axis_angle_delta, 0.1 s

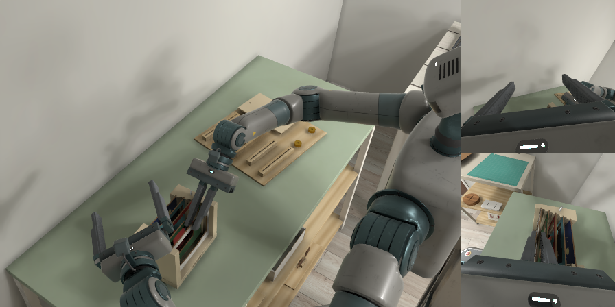R 542 243 155, -4 71 -71, 100 7 2, 13. L 570 437 408, 77 -63 -11, -54 -74 41, 128. Base. Camera 32 896 1223, 38 -61 -70, -83 -55 4

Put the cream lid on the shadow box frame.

right position: 0.0 -0.1 2.3
left position: 0.0 0.0 0.0
base: 0.0 0.0 0.0
